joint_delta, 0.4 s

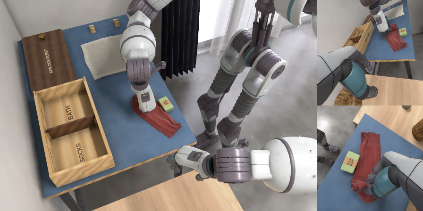R joints 48 27 -61 108 46 -103 -13, 484 -58 49, -14 -60 -79, 17 77 -62, 1, tips 22 40 154, 30 61 154, 7 61 154. L joints 21 64 -19 112 86 -64 -39, 530 344 150, -1 0 -100, -46 89 0, 52, tips 21 -22 153, 30 -94 154, 6 -94 154. Torso joints 554. Camera 809 629 1038, -30 -51 -80, -86 50 0

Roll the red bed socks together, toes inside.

R513476472470484480490527t499491499i500524500m499522500 L499500501499502501498501t500500500i500500500m500500500
